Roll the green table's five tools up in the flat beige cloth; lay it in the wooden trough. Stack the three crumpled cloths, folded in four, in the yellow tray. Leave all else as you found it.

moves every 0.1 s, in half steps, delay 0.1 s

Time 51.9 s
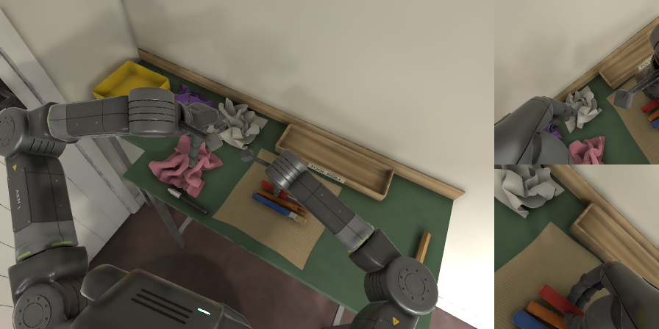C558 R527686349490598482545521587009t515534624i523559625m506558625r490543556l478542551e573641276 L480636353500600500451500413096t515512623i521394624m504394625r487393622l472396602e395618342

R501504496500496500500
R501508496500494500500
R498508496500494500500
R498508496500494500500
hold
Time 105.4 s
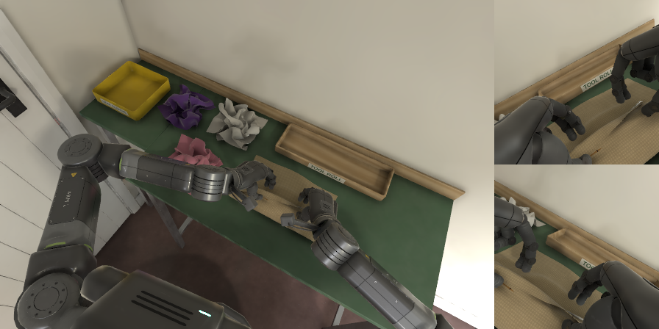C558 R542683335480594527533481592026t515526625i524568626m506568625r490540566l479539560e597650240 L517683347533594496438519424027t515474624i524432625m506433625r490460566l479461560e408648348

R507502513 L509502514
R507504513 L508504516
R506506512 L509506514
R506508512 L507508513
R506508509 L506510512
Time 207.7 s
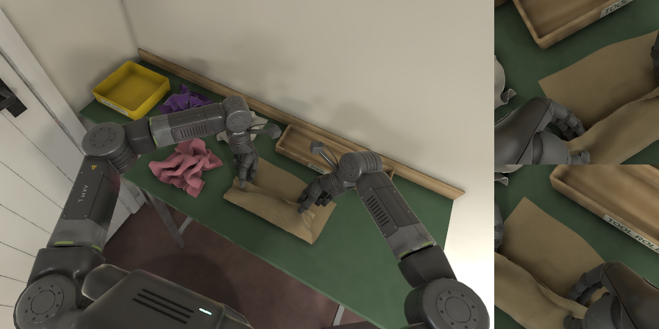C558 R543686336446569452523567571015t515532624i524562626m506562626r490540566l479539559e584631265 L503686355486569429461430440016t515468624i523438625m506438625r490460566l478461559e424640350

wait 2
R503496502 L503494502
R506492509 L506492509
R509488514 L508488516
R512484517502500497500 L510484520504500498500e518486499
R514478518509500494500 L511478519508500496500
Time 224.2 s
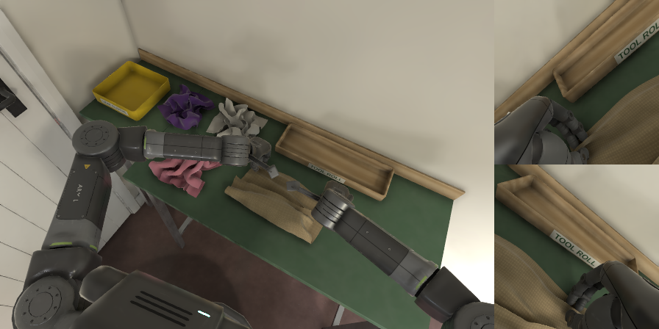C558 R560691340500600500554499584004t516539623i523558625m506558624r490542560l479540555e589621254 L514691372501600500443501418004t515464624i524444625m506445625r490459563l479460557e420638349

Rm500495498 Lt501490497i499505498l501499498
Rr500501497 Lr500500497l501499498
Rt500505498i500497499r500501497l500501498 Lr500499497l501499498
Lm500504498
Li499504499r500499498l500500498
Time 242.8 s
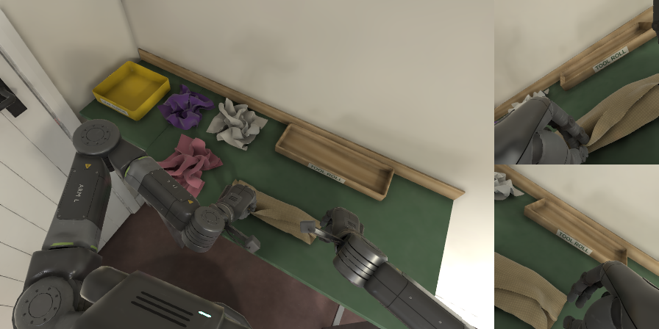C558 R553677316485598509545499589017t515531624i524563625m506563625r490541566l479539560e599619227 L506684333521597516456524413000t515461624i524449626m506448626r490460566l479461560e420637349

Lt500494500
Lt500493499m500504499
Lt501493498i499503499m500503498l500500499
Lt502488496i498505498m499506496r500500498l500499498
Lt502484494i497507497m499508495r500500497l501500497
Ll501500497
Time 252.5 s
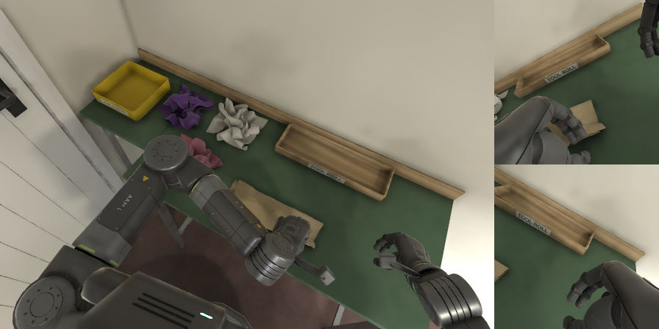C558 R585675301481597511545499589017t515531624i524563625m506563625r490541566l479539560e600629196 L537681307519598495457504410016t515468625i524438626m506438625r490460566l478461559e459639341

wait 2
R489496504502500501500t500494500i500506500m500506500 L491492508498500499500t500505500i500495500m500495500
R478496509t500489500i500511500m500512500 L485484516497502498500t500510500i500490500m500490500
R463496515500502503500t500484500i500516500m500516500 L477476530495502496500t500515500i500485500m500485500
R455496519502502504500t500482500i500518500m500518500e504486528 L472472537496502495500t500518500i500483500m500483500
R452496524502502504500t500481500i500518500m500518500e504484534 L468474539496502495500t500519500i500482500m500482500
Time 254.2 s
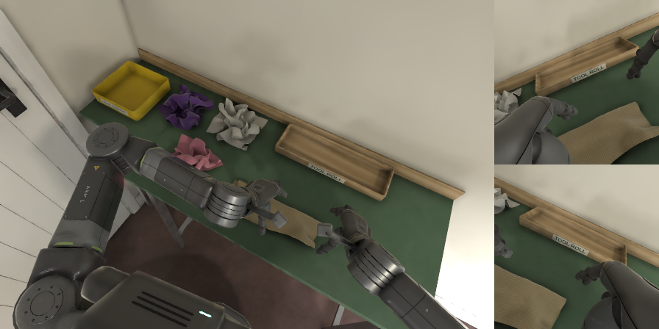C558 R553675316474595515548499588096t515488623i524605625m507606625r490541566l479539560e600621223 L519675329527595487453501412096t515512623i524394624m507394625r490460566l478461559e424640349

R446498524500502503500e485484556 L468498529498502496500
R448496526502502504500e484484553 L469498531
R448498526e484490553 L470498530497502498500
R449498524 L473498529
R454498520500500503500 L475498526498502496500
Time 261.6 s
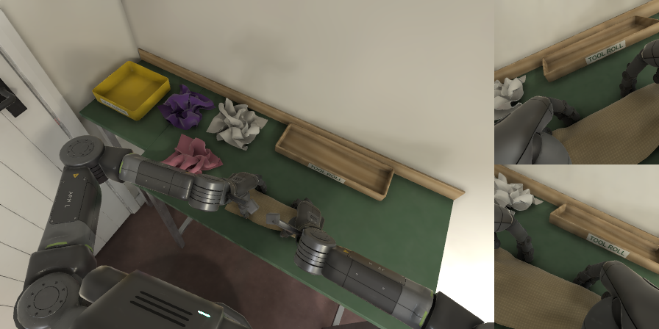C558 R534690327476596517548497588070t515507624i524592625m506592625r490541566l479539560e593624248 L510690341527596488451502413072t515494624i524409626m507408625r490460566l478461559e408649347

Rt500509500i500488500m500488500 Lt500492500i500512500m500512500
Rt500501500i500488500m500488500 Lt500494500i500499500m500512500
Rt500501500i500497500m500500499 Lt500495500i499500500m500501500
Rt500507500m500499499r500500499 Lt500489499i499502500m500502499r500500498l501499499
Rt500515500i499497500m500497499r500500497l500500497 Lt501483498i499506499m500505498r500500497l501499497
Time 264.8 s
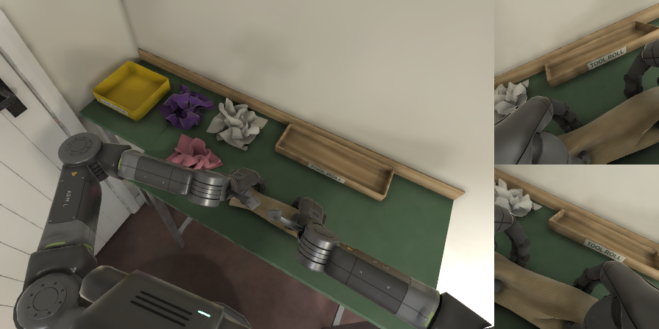C558 R535685327476596517548497588029t516528623i523573625m507573624r490543556l478542551e593622247 L510685341527596488451502413027t516469622i523427625m506427624r490457556l478458551e409647348

Rt500507498i500493499m500494499 Lt500499501i500502500m500503500
Rt500508498i500493499m499494499 Lt500501501r500500502l501501501
Rt500508498m499494499 Lt500500501r500501503l501501502
Rt500505499 Lt500497500m500503500r500501503l501501503
Rt500505499r500500501 Lr500501502
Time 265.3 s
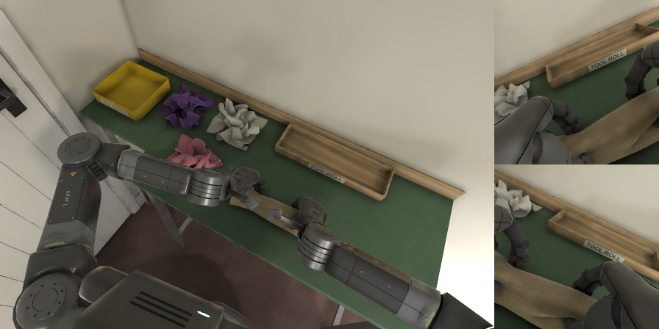C558 R535685328476596517548497588021t516532622i523568624m506567624r490543556l478542551e593621247 L510684342527595488451503413028t515472624i523430624m506428625r490458558l478459553e408647348

Rt500506499i500495500m500496500 L500500497i500501501m500504500r500500502
Rt500508498i500494499m500495499
Rr500501500 Lt500495499i500502500m500504499
Rt500509498i499493499m500495499 Lm500504499
Lt500495499i500502499
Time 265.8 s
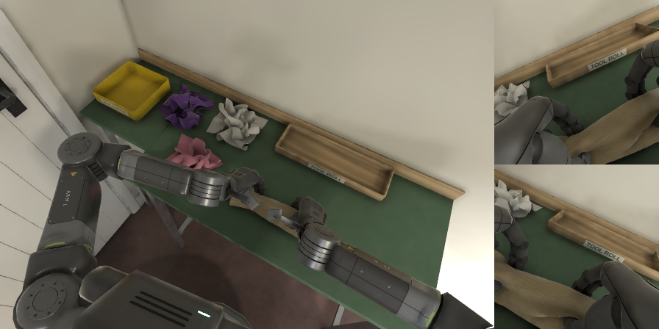C558 R535685328476596517548497588020t516532623i524568625m506566624r490543556l478542551e593621247 L510685341527596488451503413025t515470624i523432625m506429625r490458560l479459554e408647348

Li500501500
Rt500510497i499492498m500494498
hold
Lm500505499
L498500499
hold
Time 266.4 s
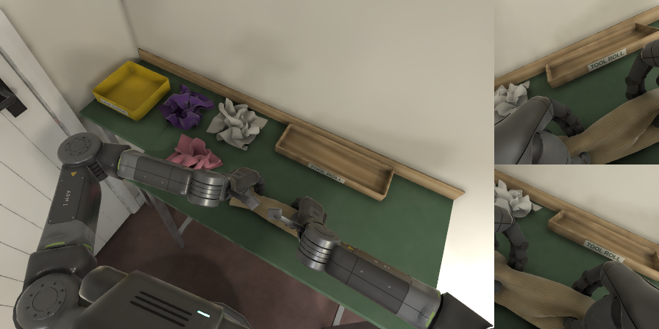C558 R535684328476596517548497588020t516532623i523568625m506565625r490543556l478542551e593621247 L510685341527596488451503413025t515470624i523432625m506429625r490458560l479459554e408647348

hold
R500494497 L501494498
R501486498 L503486500i500501500
R503478502 L503476502e505482504
R505470504e496478495 L505472504t501495499
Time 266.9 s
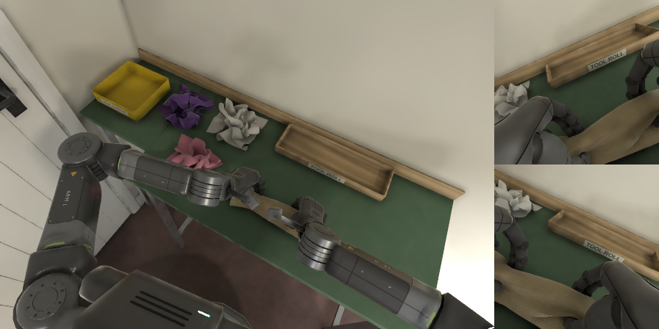C558 R535683328476596517548497588020t516531623i523568625m506565625r490543556l478542551e593621246 L510683342527596488451503413021t515468623i523433625m506432625r490458560l479459554e409645348

R505470504e496478495 L506472505t501495499i500502500m500502500
R508470506501500498500 L509470504t500495499m500503500r500500499
R512476507 L510476507t500495498i500503499m500503499l500500499
R516476509 L514476511t500494498i500503499m500504499r500500498
R516478512 L516480512503500500500t500494499i500504499m500504499r500499498l500499498
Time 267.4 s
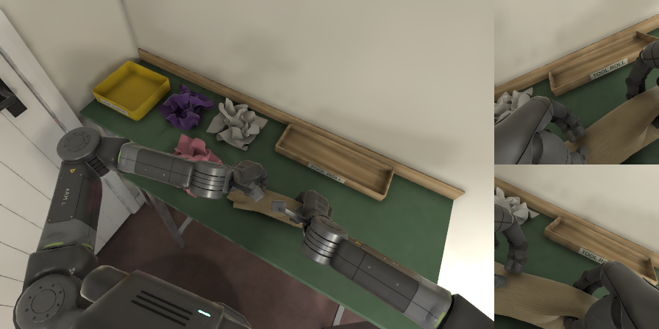C558 R537677330476596517548496588019t516532623i523566625m506565625r490543556l478542551e593617245 L512677344527596488451503413010t516461622i523436624m506436624r490458560l478460554e411642349

R517480513503500500500 L517480513t500495499r500499498
R517480513 L517482513t499507504i501500502m500500502r500502508l501502506
R517482513 L517482513501500498500t499506504i501500502m500501502r500502508l501502507
R517482513501500498500 L517484513t499504503i500501501m500502502
R513488510 L511488509t500497501i500505500m500504501
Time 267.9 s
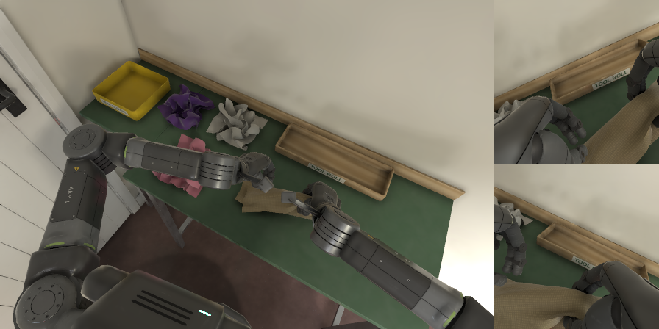C558 R542673333476595518548495588018t516532623i523566625m506565625r490543556l478542551e593616243 L517673347528595489451504413010t515463624i524438626m506439625r490460565l479461558e415640349

Lt500494500i500506500m500505500
Li500505500m500506500
Li500506500m500506500
L498498499i500506500m500505500
Lt500497499i500502499m500502499
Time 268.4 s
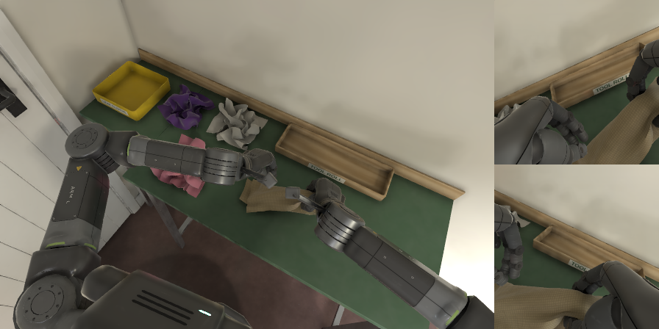C558 R543672334477596518548495588018t516532623i523566625m506565625r490543556l478542551e593616243 L518672348528595489451505413000t515457625i524445626m506447626r490460566l479461559e416640349

Lt501491497i499504498m500504497r500500499l500500499
Lt501487495i498505497m500506496r500500497l500500497
Lt501494498i499502499m500503499l501500497
Lt500497499r500500497
Lr500500497l500500498
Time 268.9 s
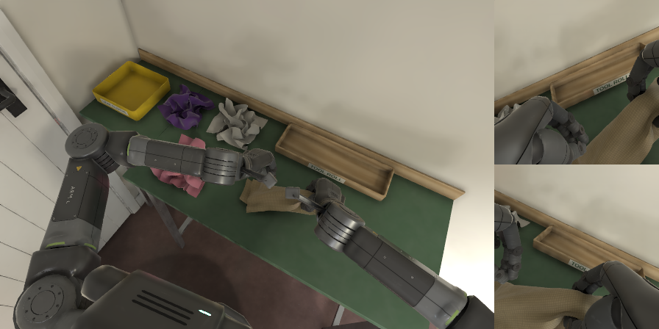C558 R543672334477596518548495588018t516532623i523566625m506565625r490543556l478542551e593616243 L518672348528595489451505413000t515456624i524447625m506448625r490460563l479461557e416640349

Ll500499498
Li500502500r500499498
Lm500502499
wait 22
Lt501499499i499500500m499500500
L500498497t500515503i501485503m500484503r500500502l500500502
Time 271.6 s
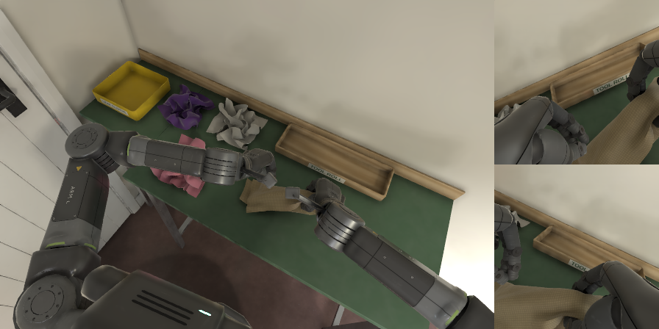C558 R543672334477596518548495588018t516532623i523566625m506565625r490543556l478542551e593616243 L518672348528595489451505413000t515456624i524447626m506448626r490459560l479460555e416640349

L501500496500498500500t500540502i502466503m501460503l500501503
Lt500551499i502456500m501457501l501502503
L501500496500498500500t500541497i499465497m500463497r500500502l500501503
L500500497i498479496r500500502
L501500496498498499500r500500502
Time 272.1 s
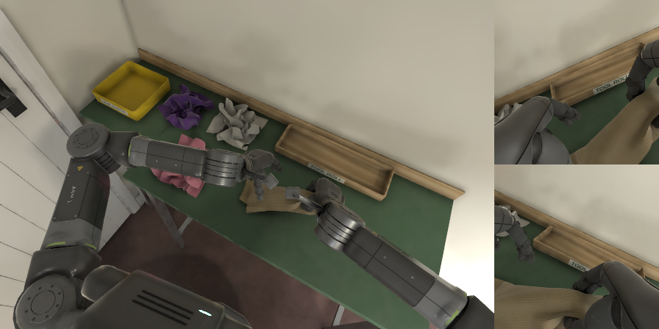C558 R543672334477596518548495588018t516532623i523566625m506565625r490543556l478542551e593616243 L519672348528595490452504412095t515509624i524400626m506398626r490459564l479461559e417640349

L501500496r500500502l500500501
L501500496500498500500
L500500497500498500500r500501501
L502500497500498500500r500501501
L502500497500498500500
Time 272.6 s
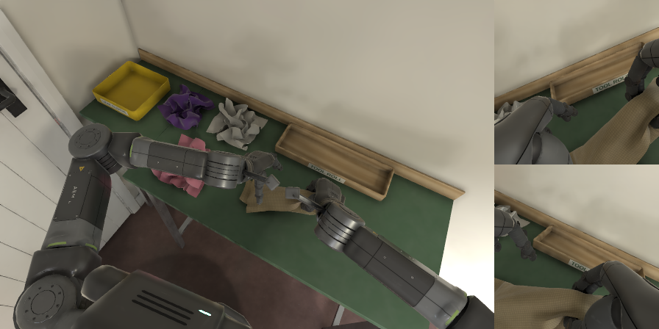C558 R543672334477596518548495588018t516532623i523566625m506565625r490543556l478542551e593616243 L519673347528595489454504411096t515511624i524396625m506396626r490460566l478461560e417641349

L501500496500498500500
L500500497
L501500496500498500500
L501500496
L501500496498498499500
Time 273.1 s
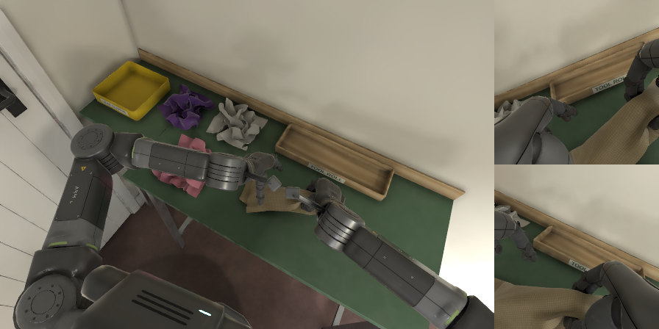C558 R543672334477596518548495588018t516532623i523566625m506565625r490543556l478542551e593616243 L520673347529595490455504411096t515511624i524396625m506396626r490460566l478461560e418641349

L500500497498498499500
L500500497
L501500496500498500500
hold
hold
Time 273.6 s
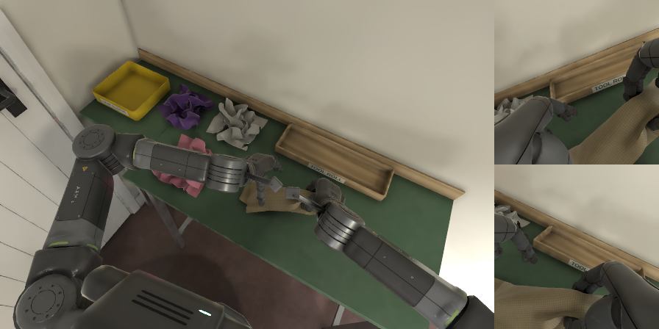C558 R543672334477596518548495588018t516532623i523566625m506565625r490543556l478542551e593616243 L520674346529595489457503410096t515511624i524396625m506396626r490460566l478461560e419641349

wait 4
L498496499
hold
hold
hold
L501504496500498500500
L502512494
L506522489498496499500
L507526488498494499500
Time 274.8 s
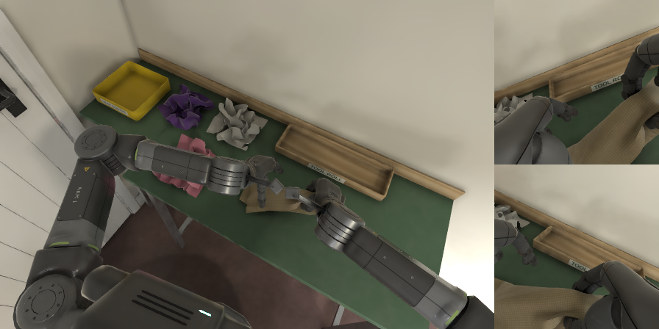C558 R543672334477596518548495588018t516532623i523566625m506565625r490543556l478542551e593616243 L521676345530595490458503409096t515511624i524396625m506396626r490460566l478461560e420643349

L507530488498494499500
L506530489498496499500
L503532492498496499500
L502534494
L500532497e501514498
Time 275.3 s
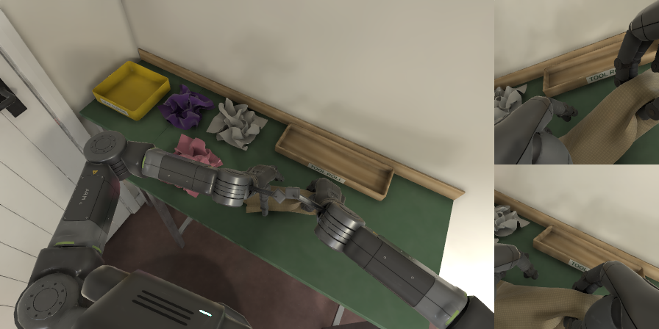C558 R543672334477596518548495588018t516532623i523566625m506565625r490543556l478542551e593616243 L522685343531595489462502408096t515511624i524396625m506396626r490460566l478461560e422648349

L500528497e498510499
L498520499
L498514499
hold
hold
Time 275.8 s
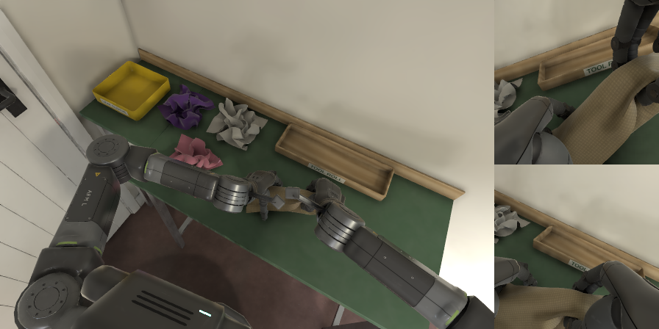C558 R543672334477596518548495588018t516532623i523566625m506565625r490543556l478542551e593616243 L522690343531595489462502408096t515511624i524396625m506396626r490460566l478461560e422650349

hold
L498498499t500494501i500502501m500502500
Lt500492501i500505501m500504500
hold
Lt500495500i500504500m500504500
Lt500496500i500503500m500504500
Lt500496500m500504500
Lt500496500i500503500m500505500
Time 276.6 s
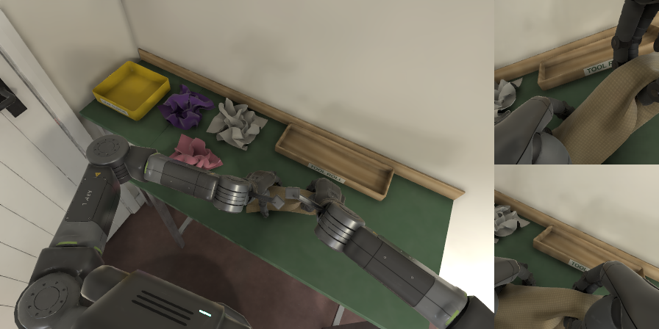C558 R543672334477596518548495588018t516532623i523566625m506565625r490543556l478542551e593616243 L522690343531595489462502408083t515500625i524403626m506401625r490460566l478461560e422650349

Lt500495500m500505500
Li500502500m500505500
Lt500496500i500502500m500505500
Lt500496500i500502500m500505500
Lt500496500i500502500m500505500
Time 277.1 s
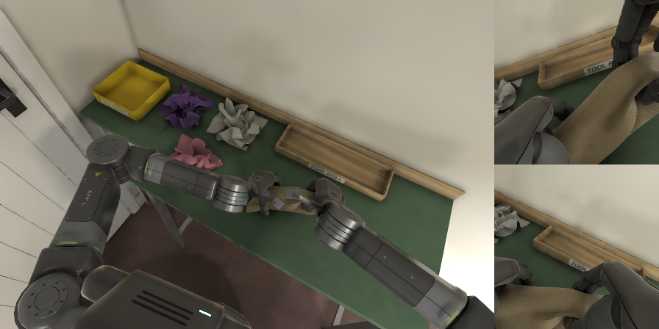C558 R543672334477596518548495588018t516532623i523566625m506565625r490543556l478542551e593616243 L522690343531595489462502408072t515494625i524407626m507408625r490460566l478461560e422650349

Lt500496500i500502500m500505500
Lt500496500i500502500m500505500
Lt500496500i500502500m500505500
Lt500496500i500503500m500505500
Lt500497500m500505500
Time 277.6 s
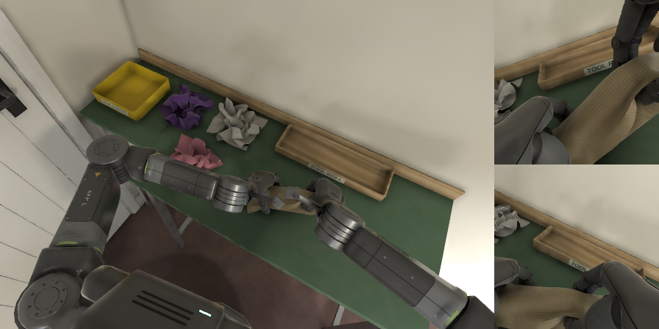C558 R543672334477596518548495588018t516532623i523566625m506565625r490543556l478542551e593616243 L522690343531595489462502408061t515488625i524410626m507414625r490460566l478461560e422650349

Lt500497500i500502500m500505500
Lt500497500i500503500m500505500
Lt500497500m500505500
Lt500497500m500505500
Lt500497500i500503500m499505500
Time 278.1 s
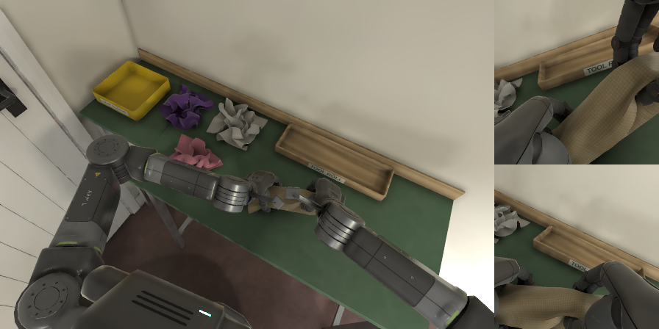C558 R543672334477596518548495588018t516532623i523566625m506565625r490543556l478542551e593616243 L522690343531595489462502408053t515485625i523414626m507420625r490460566l478461560e422650349

Lt500497500m499505500
Lt500497500i500503500m500505500
Lt500496500i500503500m500505500
Li500503500m500506500
Lt500496500i500504500m500506500
